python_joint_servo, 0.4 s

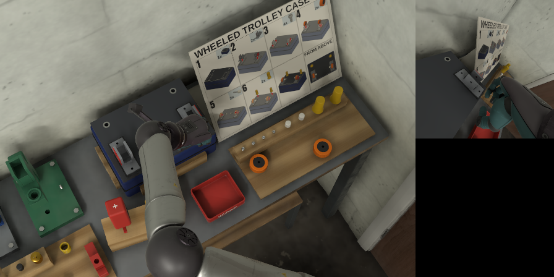R joints -66 62 -52 83 10 49 85, 568 212 917, 0 -1 -100, 56 -83 1, 12, tips 17 28 107, 18 65 108, 7 44 74, -10 40 66, -21 39 60. Torso joints 716. Base. Camera -82 262 2330, 42 -6 -91, -17 -99 -1
arm.servo_j([-1.158, 1.086, -0.913, 1.456, 0.166, 0.847, 1.481])
arm.gripper.move(0.012)
arm.move_thumb(0.017, 0.028, 0.107)
arm.move_index(0.018, 0.065, 0.108)
arm.move_middle(0.007, 0.044, 0.074)
arm.move_ring(-0.010, 0.040, 0.066)
arm.move_little(-0.021, 0.039, 0.060)
torso.move(0.716)
base.move(0.000, 0.000, 0.000)

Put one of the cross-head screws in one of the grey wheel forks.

arm.servo_j([-0.980, 1.015, -0.781, 1.759, 0.101, 0.287, 1.157])
arm.gripper.move(0.010)
arm.move_thumb(0.017, 0.029, 0.107)
arm.move_index(0.017, 0.064, 0.108)
arm.move_middle(0.006, 0.044, 0.074)
arm.move_ring(-0.010, 0.041, 0.066)
